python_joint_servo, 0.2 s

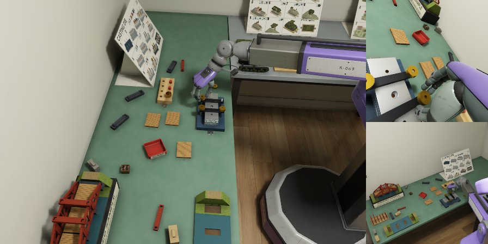R joints 20 79 161 33 -61 -67, 723 -142 78, -1 -1 -100, 82 57 -1, 30, tips 15 25 122, 24 70 122, 6 71 123, -8 31 78, -18 32 70. Torso joints 702. Base. Camera 758 807 975, 3 -66 -75, -100 -7 2
arm.servo_j([0.350, 1.381, 0.161, 0.584, -1.060, -1.169])
arm.gripper.move(0.030)
arm.move_thumb(0.015, 0.025, 0.122)
arm.move_index(0.024, 0.070, 0.122)
arm.move_middle(0.006, 0.071, 0.123)
arm.move_ring(-0.008, 0.031, 0.078)
arm.move_little(-0.018, 0.032, 0.070)
torso.move(0.702)
base.move(0.000, 0.000, 0.000)

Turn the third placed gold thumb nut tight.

arm.servo_j([0.371, 1.397, 0.220, 0.648, -1.406, -1.633])
arm.move_ring(-0.008, 0.031, 0.077)
arm.move_little(-0.018, 0.032, 0.071)
